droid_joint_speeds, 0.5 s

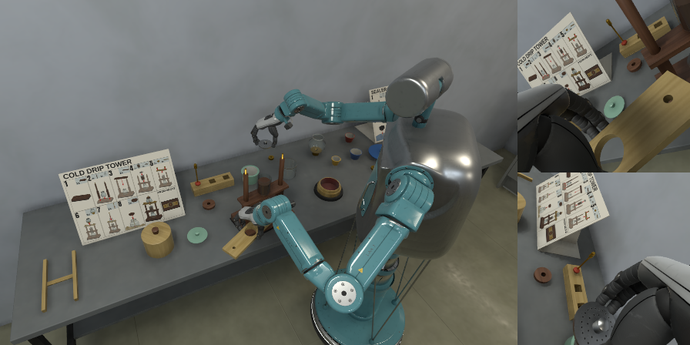R joints 72 13 -52 95 33 -103 52, 557 -58 334, -1 0 -100, 100 3 -1, 51, tips 14 12 125, 21 78 125, 4 78 125. L joints 31 54 -23 116 51 -75 18, 482 292 222, 0 0 -100, -95 31 0, 53, tips 15 -12 124, 21 -80 126, 4 -80 125. Torso joints 352. Base. Camera 223 960 1104, 25 -71 -65, -94 -35 2

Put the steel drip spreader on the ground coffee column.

[0.12, -0.28, -0.54, -0.13, 0.02, 0.12, 0.58, 0.62, 0.002, 0.001, 0.000, 0.000, 0.000, 0.000, 0.000, 0.000, 0.000, 0.01, 0.00, 0.00, 0.00, 0.00, -0.01, 0.00, 0.60, 0.000, 0.000, 0.000, 0.000, 0.000, 0.000, 0.000, 0.000, 0.000, -0.002, 0.000, 0.000, 0.000]
